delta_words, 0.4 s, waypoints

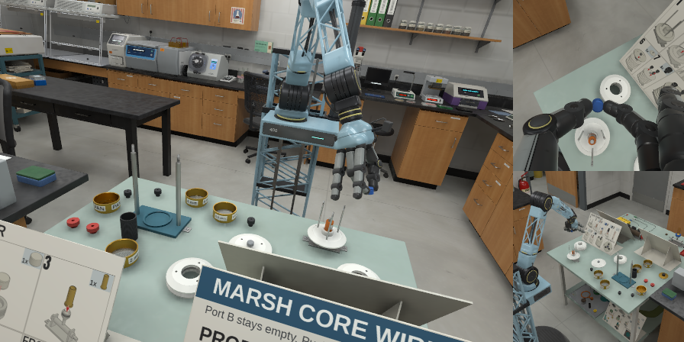R 341 355 733, 34 84 -43, -77 -2 -64, 14, tips 0 -21 175, 30 101 174, 0 17 178, -30 108 170. Base. Camera 619, 5 43 90, 99 -11 0

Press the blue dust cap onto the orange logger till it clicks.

R left 44 up 14 away 65 tipaway 14 ccw 5 tipleft 11 close 14t500509497i500506496m500486495r500500500 B500500500
